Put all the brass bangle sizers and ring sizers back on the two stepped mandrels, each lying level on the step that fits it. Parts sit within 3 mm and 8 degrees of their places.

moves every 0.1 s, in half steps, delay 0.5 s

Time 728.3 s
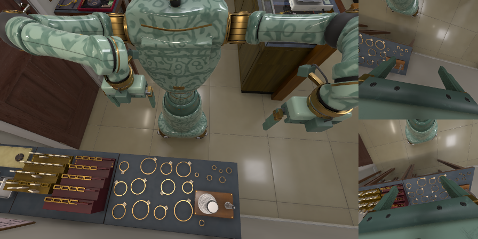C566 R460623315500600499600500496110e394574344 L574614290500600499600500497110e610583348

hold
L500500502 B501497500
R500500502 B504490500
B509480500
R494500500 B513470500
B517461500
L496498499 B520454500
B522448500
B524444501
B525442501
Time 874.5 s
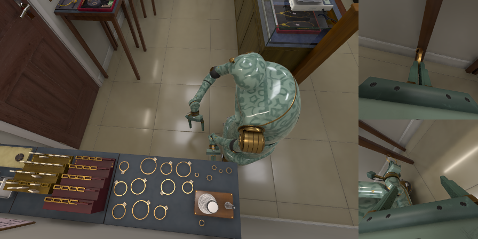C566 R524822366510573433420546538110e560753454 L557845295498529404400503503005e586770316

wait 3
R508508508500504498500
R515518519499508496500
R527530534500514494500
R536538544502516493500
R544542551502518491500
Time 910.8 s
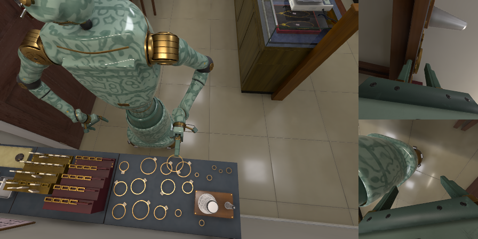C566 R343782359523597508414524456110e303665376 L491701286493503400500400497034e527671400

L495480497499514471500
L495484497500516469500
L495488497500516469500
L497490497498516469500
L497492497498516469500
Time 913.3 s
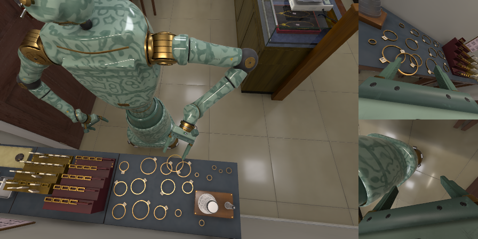C566 R343782359523597508414524456110e303665376 L488689284458541419412461526085e560628365

L500508484499516471500
L500514484499510482500
L499518482
L500518485
L500512494
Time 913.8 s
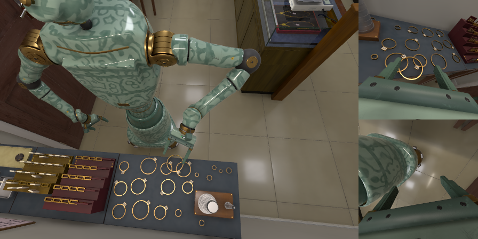C566 R343782359523597508414524456110e303665376 L488689280460554426409490541085e561625361

hold
L500500500
hold
hold
hold
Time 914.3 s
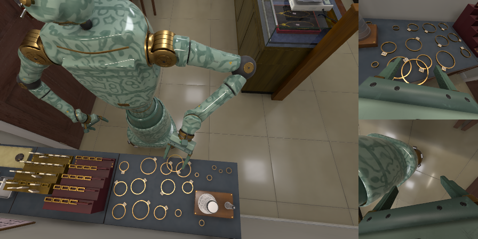C566 R343782359523597508414524456110e303665376 L488693276462559428411500546085e559632360

L500508502
L502516501
L502520500
L502520500
L500518500
L500514502
L502508500
hold
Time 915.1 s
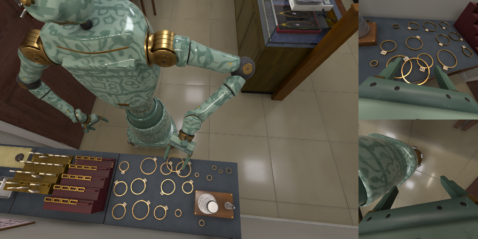C566 R343782359523597508414524456110e303665376 L489695276462558428411500546085e559634360

L500500500
hold
L500500502500500500494
hold
L500498500
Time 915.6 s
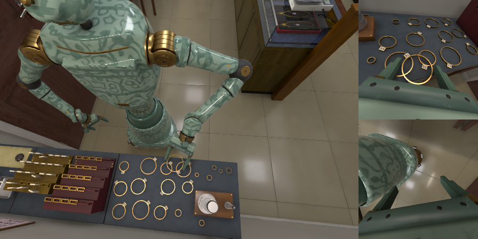C566 R343782359523597508414524456110e303665376 L489700276462559428411500546085e558638361

L500498500500500500494
hold
hold
hold
hold
L500486500
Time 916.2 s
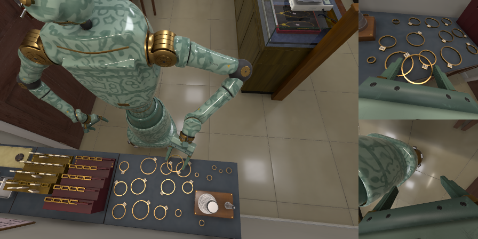C566 R343782359523597508414524456110e303665376 L489700276462559428411500546079e558638361

L501470498500498500500
L514448490500490500500
L526428481500484500500
L536418472500482500500
L543416464500480500500
L546416461500478500500
L548418461500478500500
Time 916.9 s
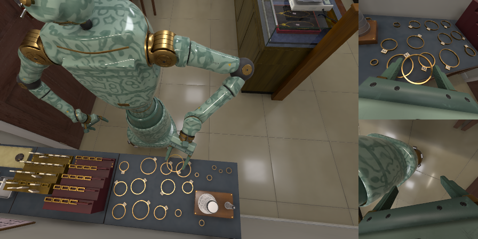C566 R343782359523597508414524456110e303665376 L490696275464559428411500545079e559635360

L547420459500480500500
L548422455500480498500
L549424448500478498500
L551428442498474499500
L550440438498474500500
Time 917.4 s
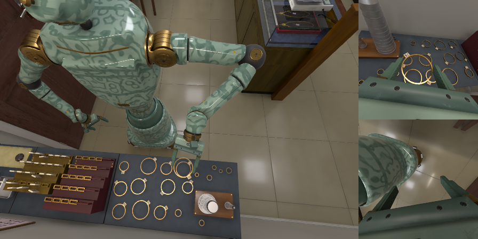C566 R343782359523597508414524456110e303665376 L500673267477559422404500528079e561617357

L547454432500476500500
L536470429500480500500
L529486429498482499500
L526500440498486499500
L521510453500492500500
